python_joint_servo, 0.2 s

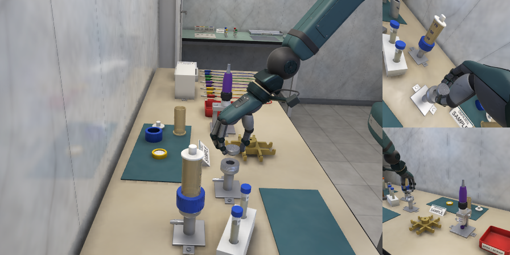R joints -19 23 117 3 0, 561 190 129, 0 0 -100, 94 33 0, 31, tips 15 22 125, 22 67 126, 4 68 125. Torso joints 588. Base. Camera 591 935 514, 9 -91 -41, -99 -12 4
arm.servo_j([-0.334, 0.409, 2.046, 0.045, 0.001])
arm.gripper.move(0.031)
arm.move_thumb(0.015, 0.022, 0.125)
arm.move_index(0.022, 0.067, 0.126)
arm.move_middle(0.004, 0.068, 0.125)
torso.move(0.588)
base.move(0.000, 0.000, 0.000)

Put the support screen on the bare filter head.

arm.servo_j([-0.334, 0.422, 2.044, 0.033, 0.001])
arm.gripper.move(0.016)
arm.move_thumb(0.016, 0.037, 0.122)
arm.move_index(0.020, 0.058, 0.123)
arm.move_middle(0.004, 0.063, 0.124)
